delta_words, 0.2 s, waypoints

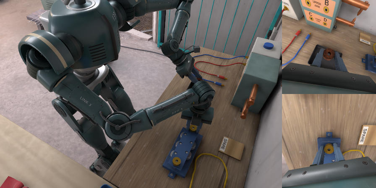R 197 706 488, 0 100 0, 96 0 -28, 29. L 255 658 724, 66 71 -24, -35 1 -94, 35. Base. Camera 768, -1 72 70, 100 2 0

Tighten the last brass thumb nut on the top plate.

R left 2 down 1 cw 1 close 29 L up 1 tipaway 0 close 35 B500500500
